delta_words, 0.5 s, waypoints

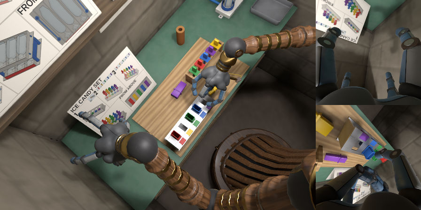R 95 1038 368, -42 79 -44, -54 -61 -58, 0, tips 0 35 115, 39 0 179, -1 -8 139, -40 0 179. L -299 788 135, -68 71 20, 41 59 -69, 195, tips 0 110 179, 110 0 179, 0 -110 179, -110 0 179. Base. Camera 1211, -11 94 31, 99 11 0

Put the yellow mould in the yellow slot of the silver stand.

R right 59 down 39 away 86 tipaway 1 cw 5 tipright 1t500499505i501500500m500493490r500500500 L right 1 B500500500
